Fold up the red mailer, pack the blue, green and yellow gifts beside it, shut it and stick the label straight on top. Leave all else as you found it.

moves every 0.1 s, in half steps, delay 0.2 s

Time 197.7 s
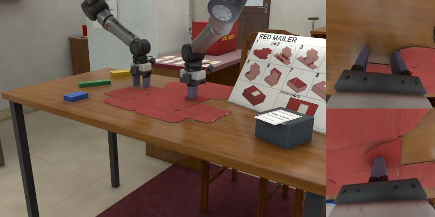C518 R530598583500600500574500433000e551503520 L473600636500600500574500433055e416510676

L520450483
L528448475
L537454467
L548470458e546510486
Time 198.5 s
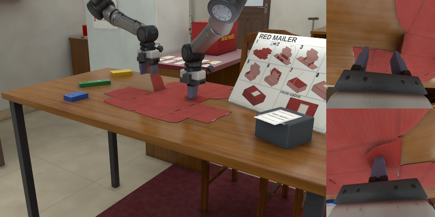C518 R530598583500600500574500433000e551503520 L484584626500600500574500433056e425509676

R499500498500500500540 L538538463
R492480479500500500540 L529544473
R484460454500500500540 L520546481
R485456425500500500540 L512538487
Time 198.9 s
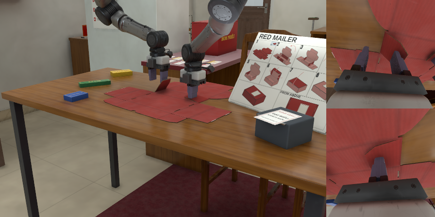C518 R530597583500600500574500433000e551503520 L495590617500600500574500433056e435516666

R490464407500500500540 L506526493
R495478396500500500538e513470412 L501514498
R503492392e509470413 L497502497e503498503
R507498392e501472413 L485482481e498496508
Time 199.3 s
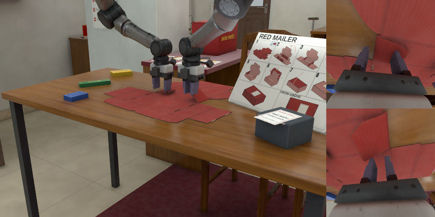C518 R527589569500600500574500433028e554499506 L498598614500600500574500433056e438519660

R503502390e492472412 L465462465
R499508391e487474417 L440456457
R494514392e483476422 L420462462
R491518395 L404478474
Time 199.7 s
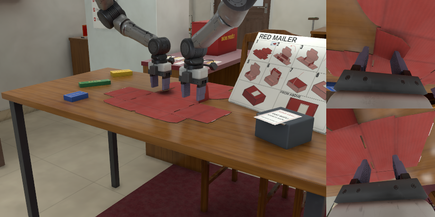C518 R528588545500600500574500433057e555492487 L494594610500600500574500433056e437518661

R488522400 L396492484
R487526417 L393500489
R489530438 L393502487e431496513
R492534464 L396508486
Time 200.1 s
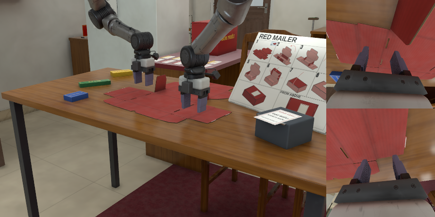C518 R526592523500600500574500433057e551488471 L475588604500600500574500433056e425519664

R495536488 L398512485
R496524499 L399518481
L404524478e444498492
L423526479e459500490
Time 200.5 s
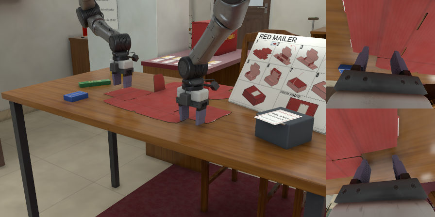C518 R524599514500600500574500433057e547489467 L453590601500600500574500433056e409518666

L442528483e470502489
L467534490
L487536494
L501524498
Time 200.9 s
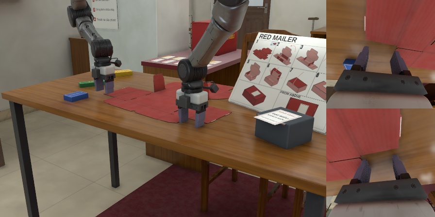C518 R524600514500600500574500433057e547490468 L437594596500600500574500433056e400519663

hold
L500500500
hold
L501500498
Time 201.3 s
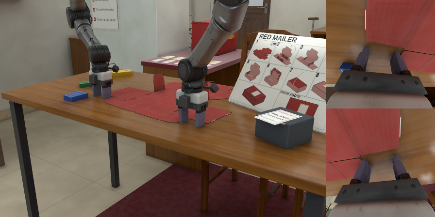C518 R524600514500600500574500433057e547490468 L434600595500600500574500433056e399520661

R496502501 L507500492
R489502503 L510500486
R491496502 L508500488
R495490503
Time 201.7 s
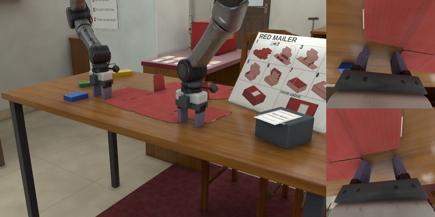C518 R523600514500600500574500433057e547490468 L435600594500600500574500433056e399520661

R494478505
R494466507
R488456513
R480450519e509482497
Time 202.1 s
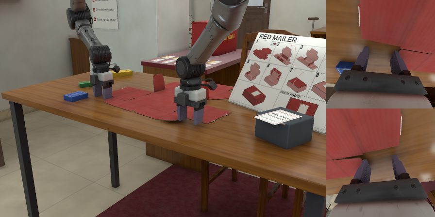C518 R522597514501600500574499433055e547489467 L435600594500600500574500433055e400521660

R471450527
R463456533
R452470542
R444488550
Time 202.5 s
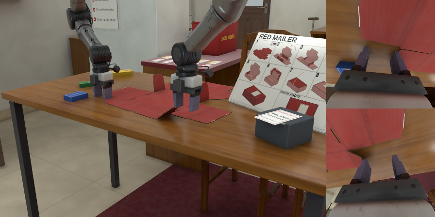C518 R519588517501600500574499433055e549485465 L435600594500600500574500433055e400521660

R441510553
R446520549
R452530542e489552553
R460538536
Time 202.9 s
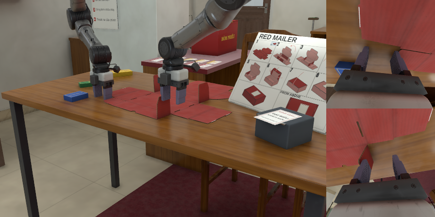C518 R507585528500600500574500433056e548492471 L435600593500600500574500433056e400521660

R471544529
R478546519
R486538511 L501500498
R494526505 L503500497
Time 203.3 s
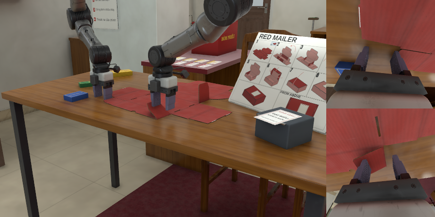C518 R499593535500600500574500433056e544503481 L435600593500600500574500433056e400521660

R499512502 L503498497
L503492497
L506478495
L506464493
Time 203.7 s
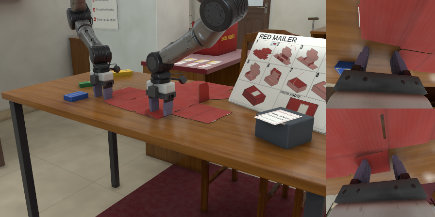C518 R498598536500600500574500433056e542507484 L435600593500600500574500433055e400521659

L512454489e508498507
L520448483e516502503
L529448473e523508492
L537454465
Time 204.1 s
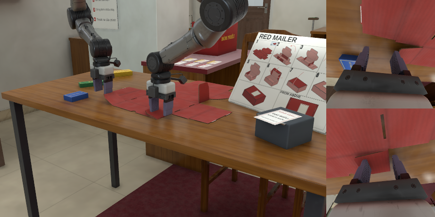C518 R498598536499600501574501433056e542506483 L437592592500600500574501433055e400521661

L548470456
L555490449
L556506450
L551518455e550526452
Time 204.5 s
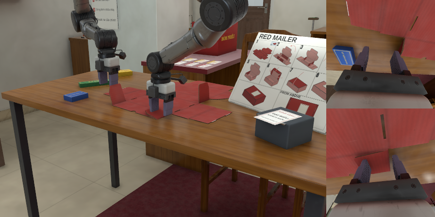C518 R498598536500600501574501433056e542506483 L443584586500600500574500433056e406523657

L545530459e547520455
R503500503498500499500 L539538466e537516459
R515482519496500501500 L531544474
R532462539493500504538e533480530 L522546481
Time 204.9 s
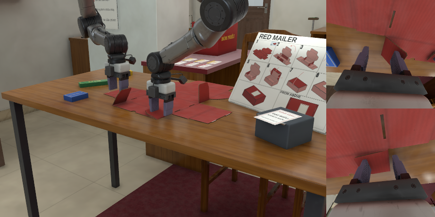C518 R498598536499600500574501433056e542507484 L456588575500600500574500433056e416529647

R550452558489500509500 L514536489
R559458568483500514500 L507526496
R564476573480500517500
R565490577480500519500 L503502503
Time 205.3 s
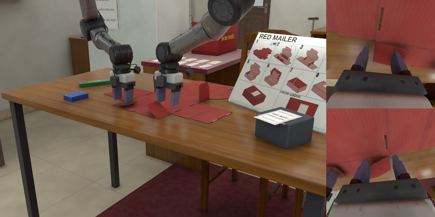C518 R506590545494600494574500433058e548503489 L460597571500600500574500433056e420532640

R567496578477500520500 L523486515
R567496578477500520500e515490592 L550470527
R567502578477500520500e505496595 L578466533
R565508576477502520500e492504600 L592476527e562488510
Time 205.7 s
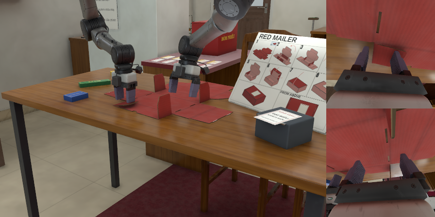C518 R520588562480595478574500433094e554500506 L463596573500600500574500433056e421531641

R559514569478502519500 L597494516e568490495
R551518561480500517500 L595510509e566492482
R529528536486500513500 L578520504
R507534510494500507500 L558526500
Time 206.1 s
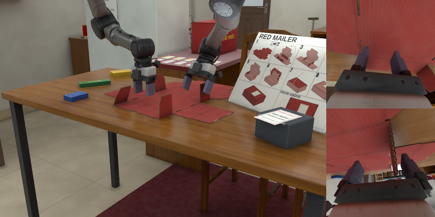C518 R533590578466587463574500433094e552500527 L483592578500600500574500433056e433529642

R497526495498500501500 L532536499
L513540498
L504526501
R502500501
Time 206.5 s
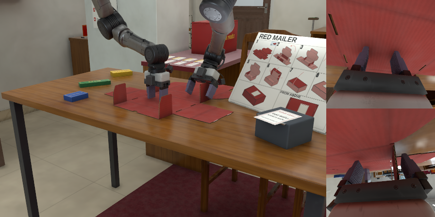C518 R535595580462583459574500433094e546504537 L494599578500600500574500433056e442529637

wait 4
R502498499
hold
hold
R502500499
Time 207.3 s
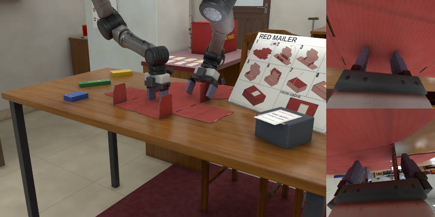C518 R535595581462583459574500433094e546504537 L494599578500600500574500433056e442529636

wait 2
R505504497500498500500
R506506495
hold
R498500493
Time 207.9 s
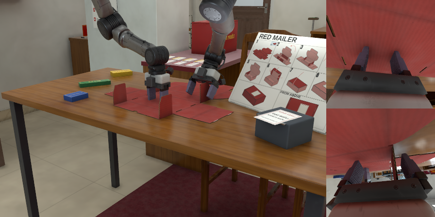C518 R536595580463583458575500433094e546504537 L494599578500600500574500433056e442529636

R491494487503500497500
R485490481509500492500
R479488473514500487500
R475488465517500484500
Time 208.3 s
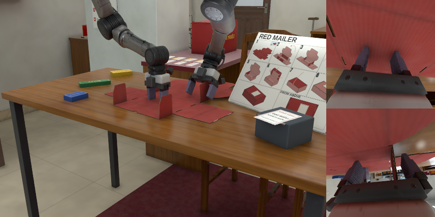C518 R535594579465584460575500434094e547504536 L494599578500600500574500433056e442529636

R468494459520500483500
R463502456523502480500
R461508455523500478500
R464514458523500478500
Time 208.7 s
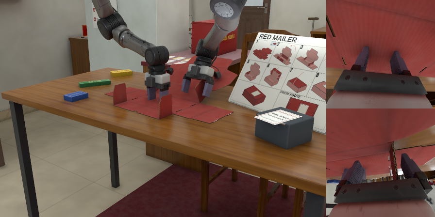C518 R530592573476593471575499434094e553501523 L494599578500600500574500433056e442529636

R473518465523500478500e497504453
R476524468522500475500
R481528473522500475500
R483528478521500477500
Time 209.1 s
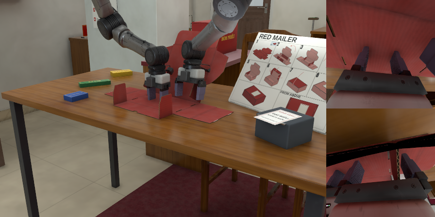C518 R524594566493599487575497434094e554500511 L494599578500600500574500433056e442529636

R489524482513500485500
R491520487504500493500
R498516493501500496500
R501514496 L499508502500500500538
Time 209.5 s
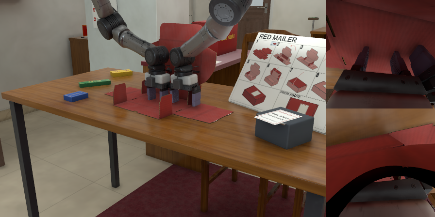C518 R521598562508600499575493434094e550504505 L494599578500600500574500433056e442529636

L492486500
L478460498501498498500
L449448495503498497500e469500526
L425456499508500494500e456502529
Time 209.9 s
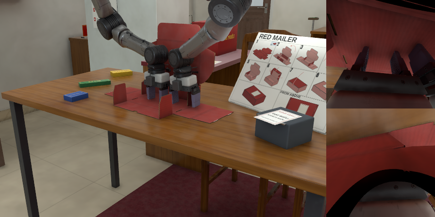C518 R521598562509600500574493434094e549505504 L493597578500600500574500433056e441529637

L426474511517500486500e453502526
L441488522525500480500
L452494515528500477500
L453496497528500477500
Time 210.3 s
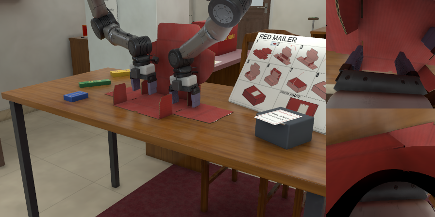C518 R521598562509600500574493434094e549505504 L479589579508599509575500434085e433529642

L454498474528500475500
L458498458528500475500
L460498453526500476500e492518441
L466500459523500480500
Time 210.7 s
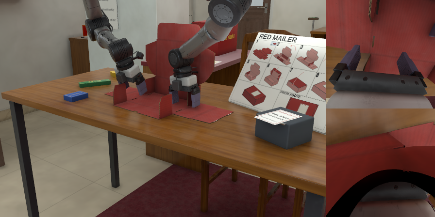C518 R521598562509600500574493434094e549505504 L469589577526592529575500434094e426531639

L485514481514500487500
L500528500508500494500
L507526510
L504516507
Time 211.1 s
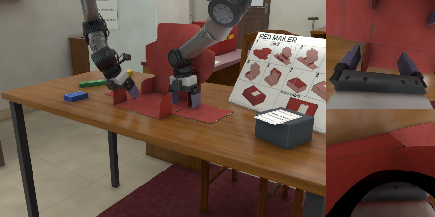C518 R521598562509600500574493434094e549505504 L464590570537583541575500434094e425534628

L504506507
L506500508
L513494514495500503500
L517492522491500508500
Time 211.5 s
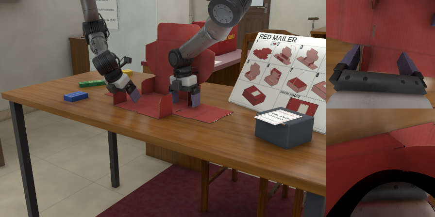C518 R521598562509600500574493434094e549505504 L465593571537583542575500434094e425535628

L524492530486500513500e513488541
R501512498498500501500 L531492536483500514500e517484549
L538498542480502517500
L539506545475502520500
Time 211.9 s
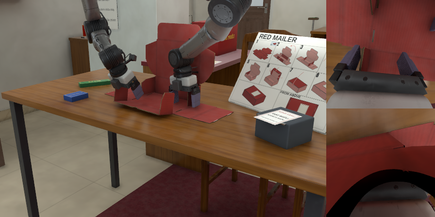C518 R521598562509600500574493433094e549505504 L468590575531588536575500434094e426533632

L536514546475500522500
L533522543477500522500
L527528535478500525500
L522532531479500523500e519486527
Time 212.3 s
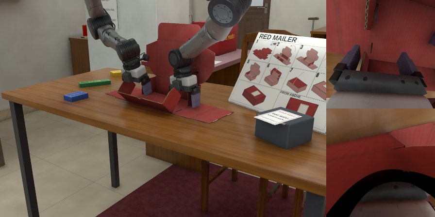C518 R521598562509600500574493433094e549505504 L476591583516597521575501434094e428530642

L517532526482500520500
L514532523487498515500
L508528515491500510500
L505524510
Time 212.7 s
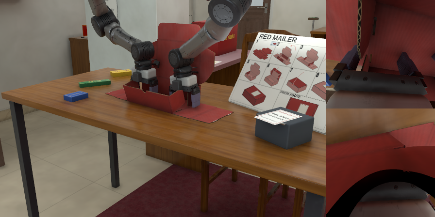C518 R521598562509600500574493433094e549505504 L480596589499600507575505434094e432527648

L501522504498500499500
L497524503
hold
L497524503
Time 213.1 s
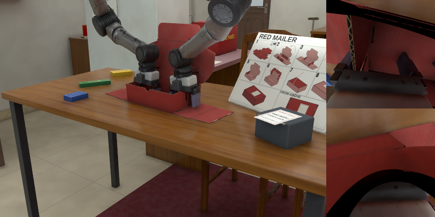C518 R521598562509600500574493433094e549505504 L482599591495600504574506433093e434526648

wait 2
R501480498499500504460
R501446498498500508460e526470489
R501414498499500510460e536452484
R506404493500500513500
